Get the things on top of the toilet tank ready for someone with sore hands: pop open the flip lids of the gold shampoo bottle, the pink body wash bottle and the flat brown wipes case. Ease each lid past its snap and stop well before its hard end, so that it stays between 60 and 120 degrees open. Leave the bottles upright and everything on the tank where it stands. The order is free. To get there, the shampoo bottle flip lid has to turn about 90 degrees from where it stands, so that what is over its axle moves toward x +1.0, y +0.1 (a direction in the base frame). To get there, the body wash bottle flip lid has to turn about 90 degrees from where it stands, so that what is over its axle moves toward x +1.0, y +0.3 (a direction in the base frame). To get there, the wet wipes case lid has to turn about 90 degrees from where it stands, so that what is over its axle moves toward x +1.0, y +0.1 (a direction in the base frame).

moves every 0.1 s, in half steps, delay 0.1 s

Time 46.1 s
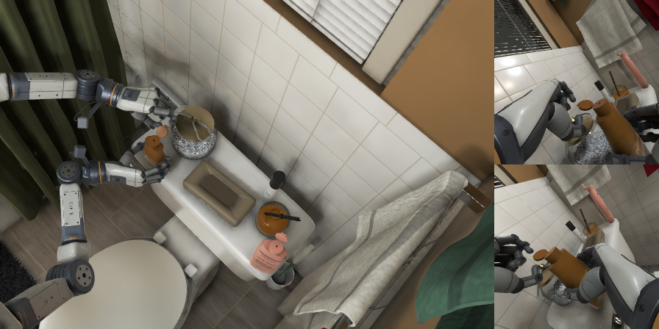C565 R479778379564517575576497436058t516510624i521582626m504583626r487585622l473579609e438773295 L487758391572567482435574516018t517476606i517430608m506456574r490460566l479461560e382722378

L516494490
L509488494
L504484496
L500482497
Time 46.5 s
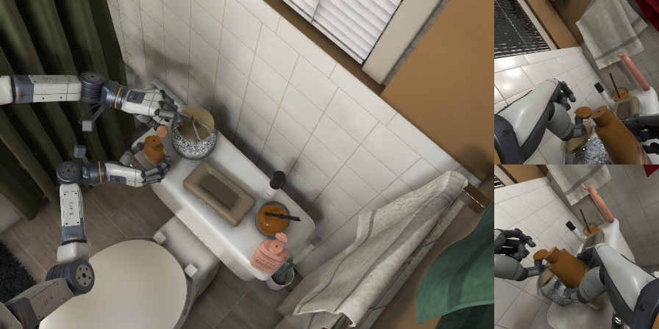C565 R479778379564517575576497436058t516510624i521582626m504583626r487585622l473579609e438773295 L489756390572567482435574516018t517476606i517430608m506456574r490460566l479461560e384721378

L499482499
L497484497
L496488496
L496490496
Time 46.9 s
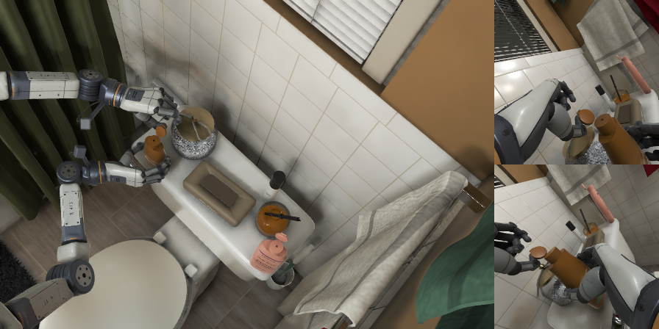C565 R479778379564517575576497436058t516510624i521582626m504583626r487585622l473579609e438773295 L489752389572567482435575516018t517476606i517430608m506456574r490460566l479461560e382718379

L496492496
L496494493
L496496496
L499498499
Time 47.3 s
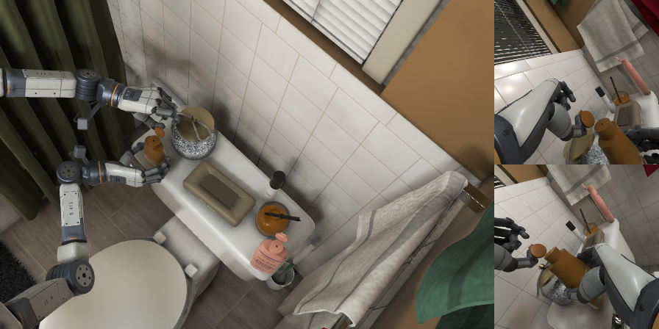C565 R479778379564517575576497436058t516510624i521582626m504583626r487585622l473579609e438773295 L488751388572567482435575516018t517476606i517430608m506456574r490460566l479461560e380716380

L500500500
hold
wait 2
R500500500500500503500t500520498i499489499m500493499r500497500l500500499 L497500511
R500498500t500502500i500499500m500499500r500499500l500499500e506494503 L491496522
